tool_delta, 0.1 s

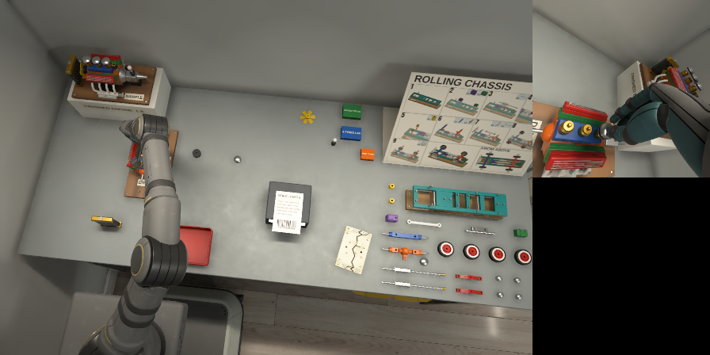R -347 1012 437, 0 100 0, -81 0 59, 6, tips 13 30 105, 18 47 106, 3 49 105. Base. Camera 1153, 0 95 31, 100 0 0

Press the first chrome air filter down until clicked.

R500501506500500500494t500506499i500495499m500495500 B500500500
